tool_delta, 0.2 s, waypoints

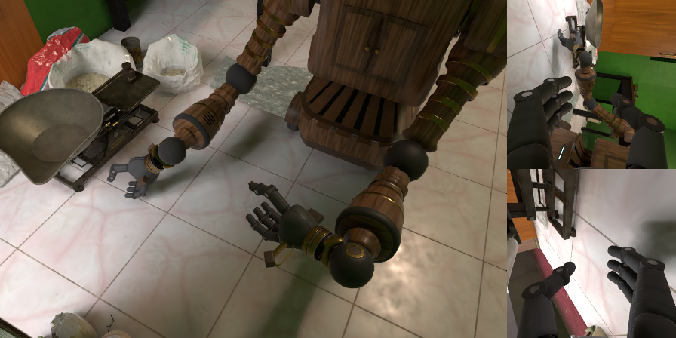R -367 897 665, -74 67 1, 67 74 -1, 49, tips 0 -34 145, 23 33 146, 0 32 146, -23 32 147. L 32 636 433, -68 22 70, -16 -98 15, 59, tips 0 39 145, 23 -38 146, 0 -37 147, -23 -38 146. Camera 967, 3 77 63, 100 -4 0

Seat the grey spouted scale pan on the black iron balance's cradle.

R496511468495496497501t500500500i500500500m500500500r500499500 L500500500500500500501t500500500i500500500m500500500r500500500
